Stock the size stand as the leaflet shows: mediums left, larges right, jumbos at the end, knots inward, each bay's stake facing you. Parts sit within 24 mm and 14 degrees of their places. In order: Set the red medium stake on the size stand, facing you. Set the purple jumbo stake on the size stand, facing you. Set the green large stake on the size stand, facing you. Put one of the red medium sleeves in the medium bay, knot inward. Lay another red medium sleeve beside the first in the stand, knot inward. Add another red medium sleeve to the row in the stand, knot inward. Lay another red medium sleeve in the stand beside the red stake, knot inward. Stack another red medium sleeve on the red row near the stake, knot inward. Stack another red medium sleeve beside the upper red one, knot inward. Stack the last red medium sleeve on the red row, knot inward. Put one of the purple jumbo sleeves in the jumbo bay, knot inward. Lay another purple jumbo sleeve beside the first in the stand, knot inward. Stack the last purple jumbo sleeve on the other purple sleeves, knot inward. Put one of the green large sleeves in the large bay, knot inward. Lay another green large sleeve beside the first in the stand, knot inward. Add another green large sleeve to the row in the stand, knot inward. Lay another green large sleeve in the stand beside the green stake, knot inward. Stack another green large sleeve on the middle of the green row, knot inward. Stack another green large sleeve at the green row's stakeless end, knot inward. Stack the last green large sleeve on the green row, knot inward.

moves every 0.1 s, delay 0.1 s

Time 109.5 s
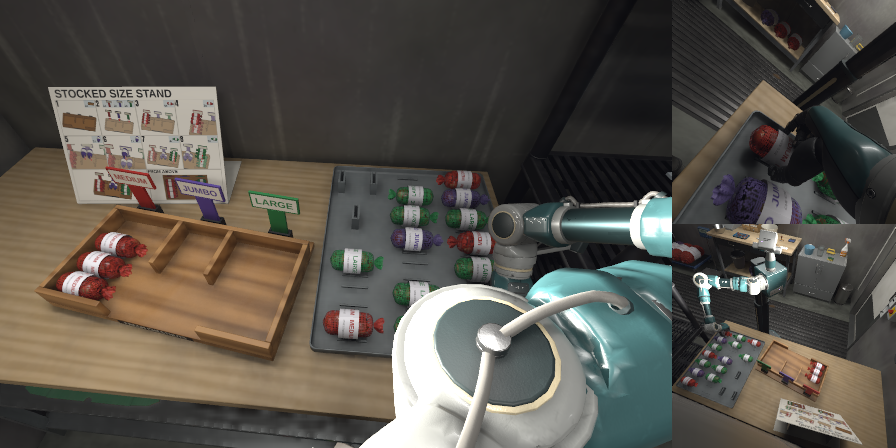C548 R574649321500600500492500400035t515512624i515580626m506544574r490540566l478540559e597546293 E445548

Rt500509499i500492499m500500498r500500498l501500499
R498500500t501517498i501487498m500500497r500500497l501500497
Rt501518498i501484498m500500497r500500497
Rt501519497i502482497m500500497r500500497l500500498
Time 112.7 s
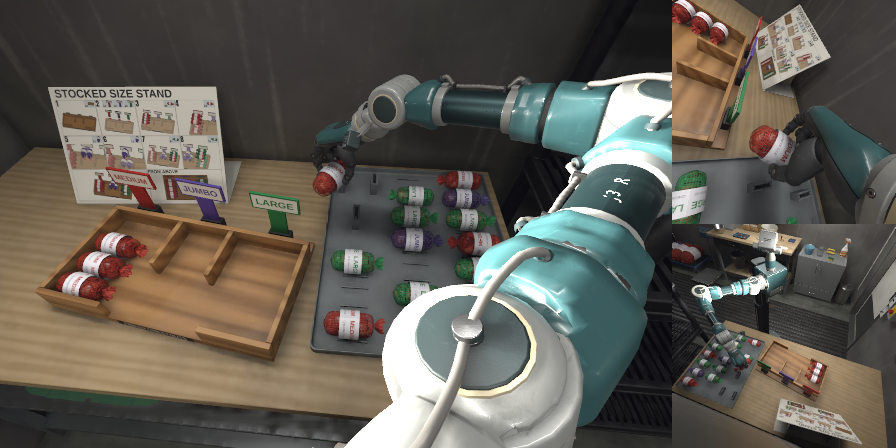C548 R489610396494600504424493565033t515514624i515579626m506545563r490542556l478542551e575546329 E445548

R455486539503533501500
R453485541503535500500
R451485542504537500500
R450485543504538500500
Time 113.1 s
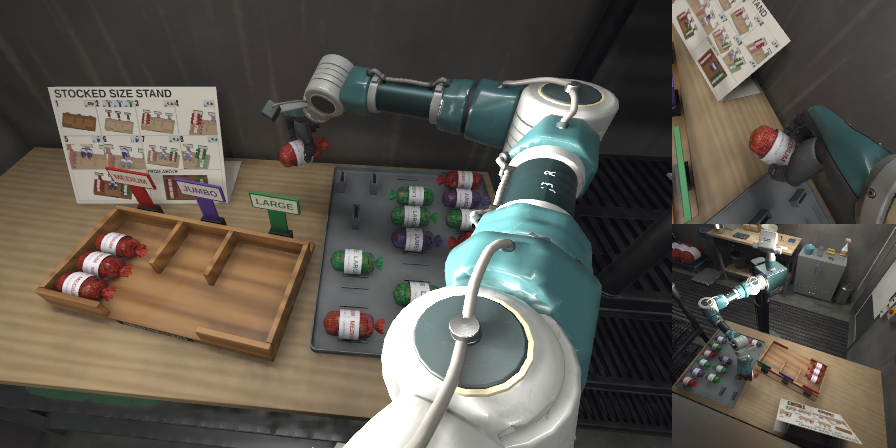C548 R471605413496600508462492592033t515514624i515579626m506545563r490542556l478542551e555555344 E445548

R452485541504536500500
R455487538503533499500
R462491531503529499500e418505510
R470494524503523499500e429500503
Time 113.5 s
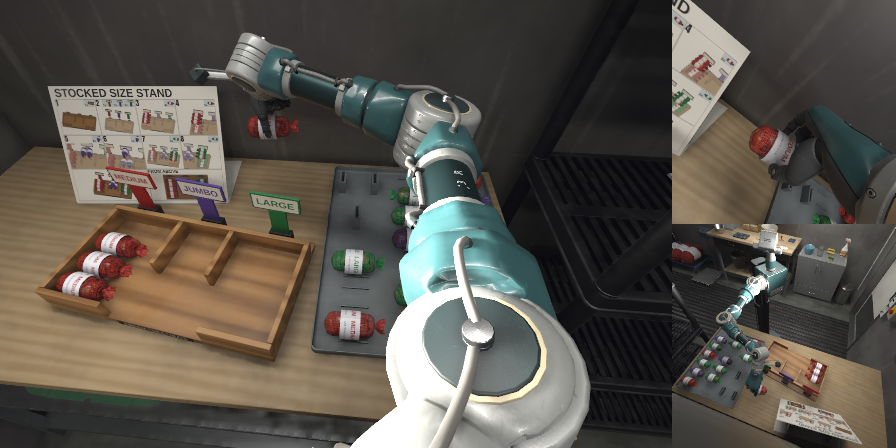C548 R453600428500600510508490599033t515514624i515579626m506545563r490542556l478542551e522561352 E445548

R482496516503515499500e450499499
R491500508502508499500e469500498
R498501503502504499500
R500500500501501499500
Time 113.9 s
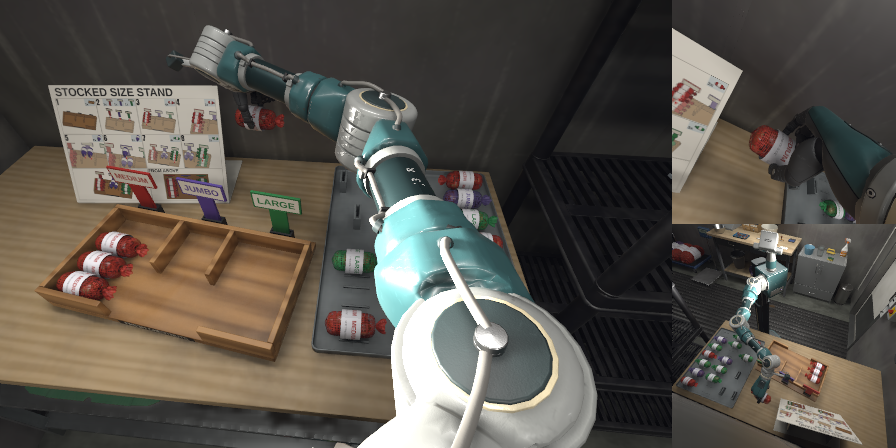C548 R448600434502599511523488597033t515514624i515579626m506545563r490542556l478542551e509561352 E445548

hold
hold
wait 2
R501498497
hold
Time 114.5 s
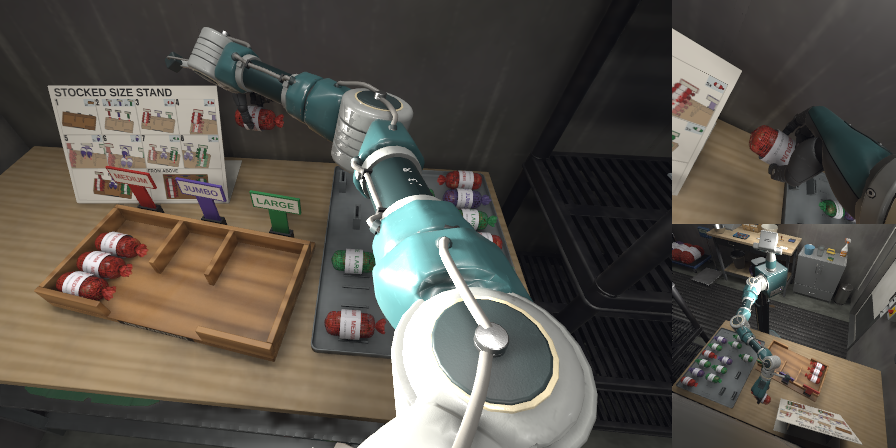C548 R448601434503599512522488597033t515514624i515579626m506545563r490542556l478542551e508561352 E445548

hold
R501498498
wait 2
B501503500
B504510500
